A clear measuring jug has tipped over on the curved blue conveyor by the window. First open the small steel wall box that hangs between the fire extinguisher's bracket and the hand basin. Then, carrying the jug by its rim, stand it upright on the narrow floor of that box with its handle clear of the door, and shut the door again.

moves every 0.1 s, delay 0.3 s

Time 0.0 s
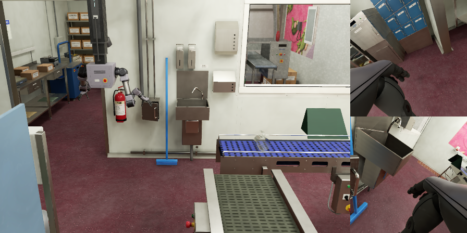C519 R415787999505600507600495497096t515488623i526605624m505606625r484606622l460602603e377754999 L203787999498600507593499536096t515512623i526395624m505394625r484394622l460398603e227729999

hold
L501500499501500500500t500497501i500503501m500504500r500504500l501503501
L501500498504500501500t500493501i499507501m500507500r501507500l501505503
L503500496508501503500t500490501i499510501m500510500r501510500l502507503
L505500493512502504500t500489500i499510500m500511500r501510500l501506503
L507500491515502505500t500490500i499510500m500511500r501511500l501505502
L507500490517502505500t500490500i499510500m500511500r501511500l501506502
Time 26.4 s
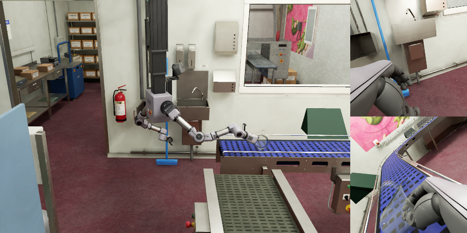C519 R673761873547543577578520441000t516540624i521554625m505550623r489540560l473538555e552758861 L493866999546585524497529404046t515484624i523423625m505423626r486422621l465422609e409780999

R480472514483496499500
R477475517482496499500r500501499l500501498
R475477518482496500500
R475481519482496500500
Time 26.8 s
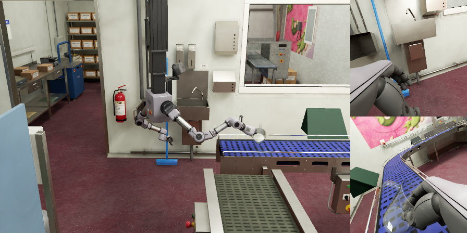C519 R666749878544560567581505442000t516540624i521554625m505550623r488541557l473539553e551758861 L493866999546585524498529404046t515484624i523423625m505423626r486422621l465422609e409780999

R475482519481496499500t504534482r500502499l500501499
R475488519482495499500
R475491519481495500500
R475494519481496500500
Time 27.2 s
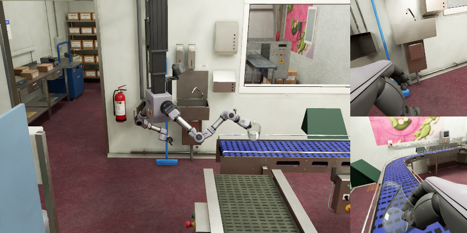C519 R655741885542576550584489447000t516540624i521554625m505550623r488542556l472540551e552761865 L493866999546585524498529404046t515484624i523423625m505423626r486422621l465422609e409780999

R475496520482496500500
R474499520481495500500
R475501519481495500500
R475504520481496499500
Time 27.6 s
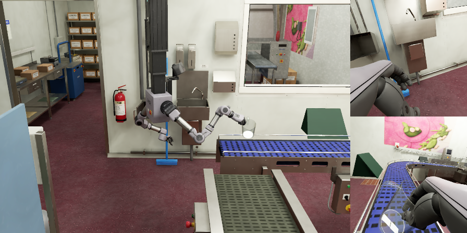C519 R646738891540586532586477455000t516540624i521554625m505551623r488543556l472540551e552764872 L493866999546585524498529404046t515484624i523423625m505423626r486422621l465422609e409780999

R475506520482496499500t503533482i498480490
R476507520482496500500
R478506518483496500500
R484504513487497500500
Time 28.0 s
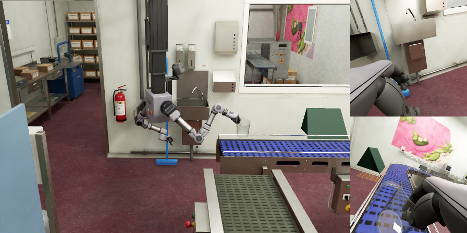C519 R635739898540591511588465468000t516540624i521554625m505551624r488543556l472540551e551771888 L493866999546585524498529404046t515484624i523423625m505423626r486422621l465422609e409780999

R490503508492498500500
R496502503496499501500m500485491
R499500501
hold
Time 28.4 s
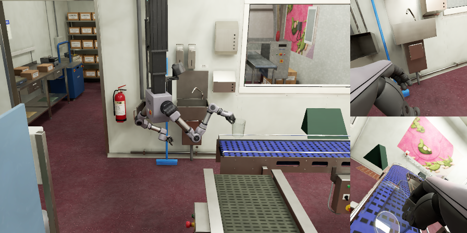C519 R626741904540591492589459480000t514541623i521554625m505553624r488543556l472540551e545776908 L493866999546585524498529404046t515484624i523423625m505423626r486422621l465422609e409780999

hold
R500500500
R500500500500500499500
B501501501
B502502505
